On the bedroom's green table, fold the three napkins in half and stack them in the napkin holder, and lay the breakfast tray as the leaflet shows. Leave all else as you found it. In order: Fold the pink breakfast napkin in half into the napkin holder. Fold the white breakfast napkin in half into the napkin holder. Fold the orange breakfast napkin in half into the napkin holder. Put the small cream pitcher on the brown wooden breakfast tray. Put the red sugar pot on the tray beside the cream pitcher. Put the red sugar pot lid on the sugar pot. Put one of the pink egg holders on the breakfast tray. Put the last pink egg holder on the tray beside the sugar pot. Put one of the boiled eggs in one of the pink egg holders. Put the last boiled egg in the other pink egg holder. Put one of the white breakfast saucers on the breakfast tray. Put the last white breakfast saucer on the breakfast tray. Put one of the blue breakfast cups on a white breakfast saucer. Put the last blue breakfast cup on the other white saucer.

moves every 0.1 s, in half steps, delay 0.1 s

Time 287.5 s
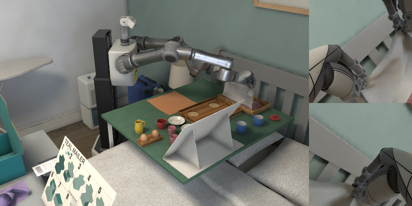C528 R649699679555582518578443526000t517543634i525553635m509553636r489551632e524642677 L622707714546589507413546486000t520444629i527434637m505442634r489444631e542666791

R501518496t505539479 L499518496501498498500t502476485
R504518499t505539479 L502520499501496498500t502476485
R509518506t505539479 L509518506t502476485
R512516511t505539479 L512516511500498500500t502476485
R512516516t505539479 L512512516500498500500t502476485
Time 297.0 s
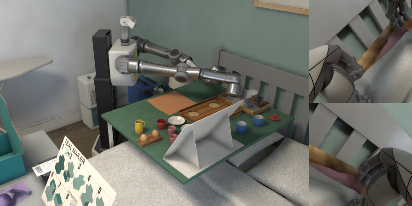C528 R664735687543589514585455528036t514525634i524577635m506577635r489577631e543682699 L640737725525597503404525489031t515472634i525425635m506424635r489426632e539687785

R487488503e500492494 Lt500500501i500503500m500505500r500504500
R489486503e499496498 Lt499502502i501501501m500504500r500505500
Re499504502 Li500503500m500505500
Lt500497500i500504500m500504500
L492496506t500495499i500502500m500501500r500502500
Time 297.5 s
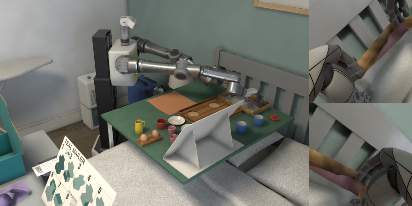C528 R663733687543589514585455528036t514525634i524577635m506577635r489577631e542678697 L640737725525597503404525489020t516467634i525430635m506432635r489432631e539687785

Rt500502500i500499500m500498500r500498500 Lt502482494i499509497m500504498r500503500
Rt501506500i500496500m500495500r500495500 Lt503469487i498516494m500508496r500503500
Rt501505500m500495500 Lt504467483i498519492m500510495
Rt500501500i500499500m500499500 Lt497513504i501493502m500498502
Rt501508498i500496499m500498499 Lt498509504i500496502r500502500
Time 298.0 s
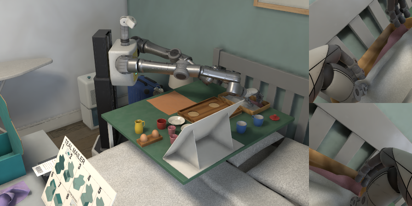C528 R663733687543589514585455528027t515530634i524573635m506572635r489572631e542678697 L640737725525597503404525489000t519451630i525437633m506440631r489436631e538687785

Rt500501500i500499500m500499500 Lt499494498i499505499m500500501
Rt500503499m500499500 Lt503473488i498516494m500508497r500502500
Rt500509498i500496499m500497499 Lt503470485i498518493m500510496r500502500
Rt500498500i500499500m500500501 Lt498509503i500495502m500496502r500499500
Rm500501500 Lt499498500i499503500m500499501r500501500
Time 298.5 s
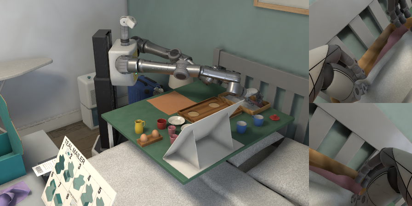C528 R663733687543589514585455528017t516537633i524570634m506570635r489572631e542678697 L640737725525597503404525489000t519451631i525437634m506440633r489439632e538687785

Lt500488495i499509497m500503499r500502500
Lt501488495i499508497m500504499
Lt501482492i499512496m500505498r500502500
R493496504 Lt503472484i497518492m499508496
L492498508t503471484i497519492m499508496
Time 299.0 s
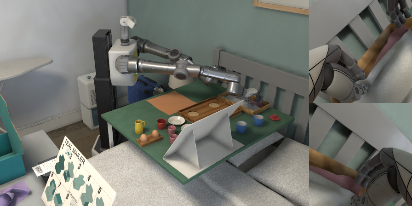C528 R663733687543589514585455528024t515531634i524571635m506571635r489572631e542678697 L640737725525597503404525489000t518451631i525438635m507440634r489441632e538687785

Lt503471483m500508496r500501500
R493496504496500499500 L492496508496500499500t503472484i498520491m500507497
R492498508488496499500 L492494508489498501500t503471484i498521491r500501500
R491498512480494499500 L493492511485496502500t503471484m499508497
R490498514476494498500 L491492510483494502500t503471484r500501500
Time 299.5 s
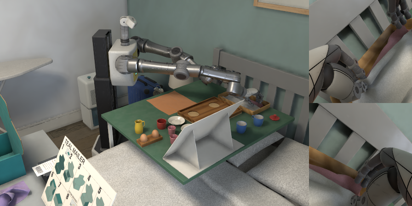C528 R663734687543590510584457533024t515531634i524571635m506571635r489572631e542676697 L640736725524597499404524487000t519449631i527437635m506442633r489442632e543683792

R493496513476494498500 L492492508481494501500t503472484m500509496r500502500
R493498513475492500500 L494492507481496501500t503472484
R492500514475492500500 L494494507481496503500t503472484i493521491
R495500513476494498500 L494494507482494504500t503472484
R493500511476494498500 L494494507482494504500t503472483m500510495e507512522
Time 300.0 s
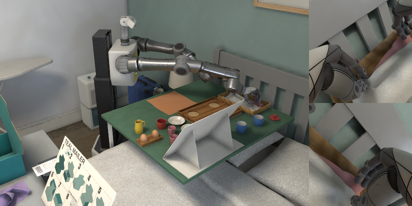C528 R663734689544589492581464547024t515531634i524571635m506571635r489572631e542669699 L639735726523596484404520478000t519448631i525436635m506442634r489444632e549680801

R493500513475492500500 L494492507483494502500t503472483i498524489
R495498513475492500500 L496492509481494501500t503472483
R495500513475494500500 L496492507481496501500t503472483
R493500511476494498500 L497494505485496502500t503472483
R493502511476494498500 L497496503492498500500t503472483
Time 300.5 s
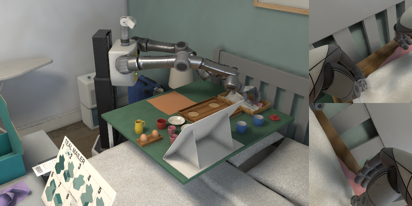C528 R663735691546585476577475559024t515531634i524571635m506571635r489572631e543664703 L639734726523592470405514471000t519448631i522435636m506442634r489444632e552680809

R496500507480494499500 Lt503472483
Lt503472483
Lt503472483
R495498503 Lt503472483
Lt503472483
Rt499497500i500503500m500502500r500502500 Lt503472483
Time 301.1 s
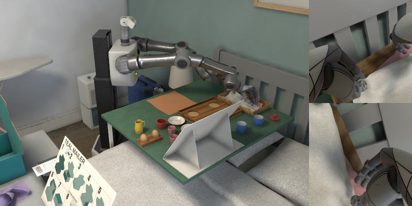C528 R662736691548582468575482564024t515531634i524571635m506571635r489572631e543663706 L638734726523592468406513470000t519448631i522435636m506442634r489444632e552680810

R496500501 Lt503472483
R496506501498500501500 Lt503472483
R496508499 Lt503472483
R498506501 Lt503472483
R498502501 Lt503472483
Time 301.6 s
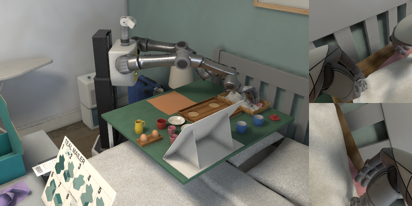C528 R662737691547582467575483564030t515528634i524574635m506573635r489574631e543664706 L639733726523592468406513470000t519448631i522435636m506442634r489444632e552680810

R496500501 Lt503472483
R496500501 Lt503472483
Lt503472483
R497500503 Lt503472483
Lt503472483
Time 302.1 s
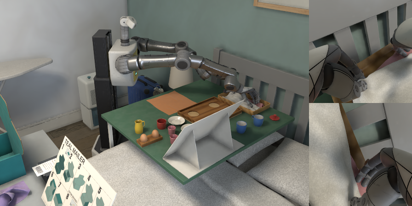C528 R663738691547582467575483564030t515528634i524574635m506573635r489574631e544665706 L638733726523592468406513470000t519448631i522435636m506442634r489444632e552680810

Lt503472483
Lt503472483
Lt503472483
Lt503472483
Lt503472483
Lt503472483
Lt503472483
Lt503472483
Lt503472483
R496498501 Lt503472483
R496498499501500498500t500502500i500498500m500498500r500498500 Lt503472483
R496498501t500503500i500499500m500499500r500496500 Lt503472483
R497498503t501512498i500494499m500497500r500495500 Lt503472483
Rt500500501i500499500m500499500r500499500 Lt503472483
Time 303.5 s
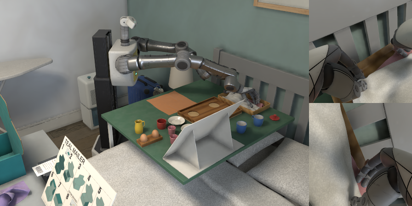C528 R663739691548582467575482564026t515530634i524572635m506572635r489571631e543666706 L638733726523592468406513470000t519448631i522435636m506442634r489444632e552680810

R499498504t500501501i500497501m500496501r500497500 Lt503472483
R499498504t500500501i500498501m500496500r500497500 Lt503472483
R498498506t501504500i500496500m500495500r500495500 Lt503472483
R498496506t501505500i500494500m500495500r500496500 Lt503472483
R500496506t501504500i500495500m500495500r500495500 Lt503472483
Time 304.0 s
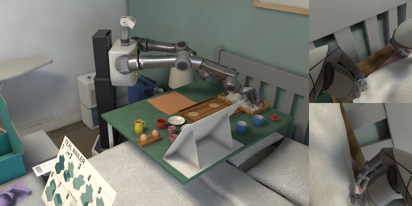C528 R663739691548582467575482564016t516535634i524567635m506566635r489566631e544667707 L639733726523592468406513470000t519448631i522435636m506442634r489444632e552680810

R500496506t501504500i500495500m500495500r500495500 Lt503472483
R498498506t501504500i500494500m500495500r500495500 Lt503472483
Rt501504500i500494500m500495500r500495500 Lt503472483
Rt501504500i500494500m500495500r500495500 Lt503472483
R495496503t501504500i500493499m500495500r500495500 Lt503472483
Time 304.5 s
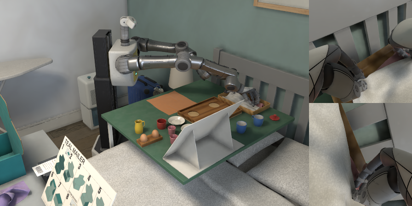C528 R664739692547582467575482564001t517541634i525558636m506558636r489558631e544668708 L639733726523592468406513470000t519448631i522435636m506442634r489444632e552680810

Rt501504500i500493499m500495500r500495500 Lt503472483
Rt501505500m500495500r500496500 Lt503472483
Rt501506500r500497500 Lt503472483
Rt501508499 Lt503472483
Rt502518493i497490496m500494497 Lt503472483
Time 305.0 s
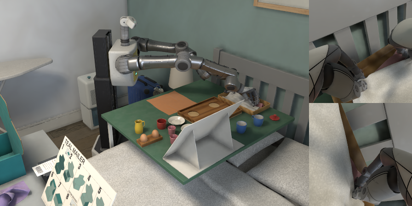C528 R664739692548582467575482564000t517543636i525553636m507552636r489552632e544668708 L638733726523592468406513470000t519448631i522435636m506442634r489444632e552680810

Rt504533485i495482492m499490494 Lt503472483
Rt506544475i493476487m498487492 Lt503472483
Rt506541477 Lt503472483
Rt505540477i494478488 Lt503472483
Rt505538478 Lt503472483
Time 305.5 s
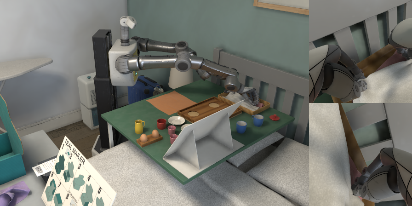C528 R664739692548582467575482564000t518548634i526553635m508551635r489551632e544668708 L638733726523592468406513470000t519448631i522435636m506442634r489444632e552680810

R495494503t505538478 Lt503472483
R495490503t505538478 Lt503472483
R496486501502500501500t503529484i495484492m498494495r500505500 Lt503472483
R496488501t499504496i499501499m499510500r500516501 Lt503472483
R494492500t497481500i500518500m500518500r500523500 Lt503472483
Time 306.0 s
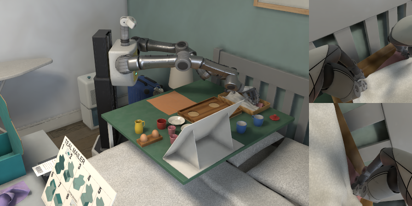C528 R664737692547582468575482564000t518548633i524557636m507553634r489557632e544667708 L638733726523592468406513470000t519448631i522435636m506442634r489444632e552680810

R492494498t496478501i502520499m500518501r500519500 Lt503472483
R490496497t496479502i500517500m499515501r500510499 Lt503472483
R488496497m499510501r500504500 Lt503472483
R488496497r500502500 Lt503472483
R490496497m500503500 Lt503472483
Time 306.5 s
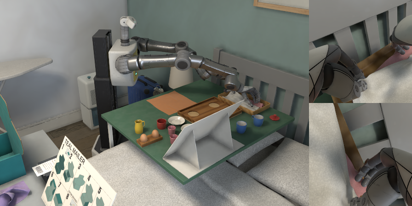C528 R663737691547582468575482564035t514525635i525576636m506576636r488577632e543665706 L638733726523592468406513470000t519448631i522435636m506442634r489444632e552680810

R490498497 Lt503472483
R488496497 Lt503472483
R488496497 Lt503472483
R490498497 Lt503472483
R492500498 Lt503472483
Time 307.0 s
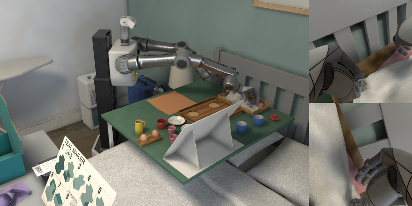C528 R661737690547582468575481564036t514525635i525576636m506577636r488577632e542662704 L638733726523592468406513470000t519448631i522435636m506442634r489444632e552680810

R494502498 Lt503472483
R496504501 Lt503472483
R496504501 Lt503472483
R495504503 Lt503472483
R496502501 Lt503472483
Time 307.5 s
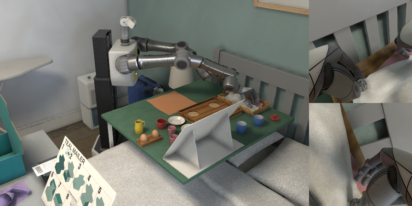C528 R661739689547582468575482564036t514525635i525576636m506577636r488577632e542663703 L639733726523592468406513470000t519448631i522435636m506442634r489444632e552680810

R497500503 Lt503472483
R497498503 Lt503472483
Lt503472483
Rt500500499 Lt503472483
Lt503472483
Lt503472483
Lt503472483
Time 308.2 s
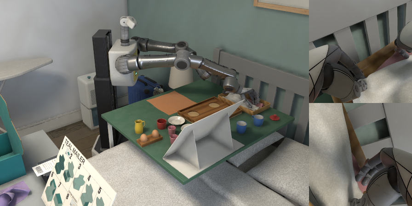C528 R661739689547582468575482564035t514525634i525576636m506577636r488577632e543664703 L638733726523592468406513470000t519448631i522435636m506442634r489444632e552680810

Lt503472483
Lt503472483
R498500501498498501500 Lt503472483
R497502503 Lt503472483
R497500503498500499500 Lt503472483
R495500503i500498500m500498500r500498500 Lt503472483
Rt500501500r500497500 Lt503472483
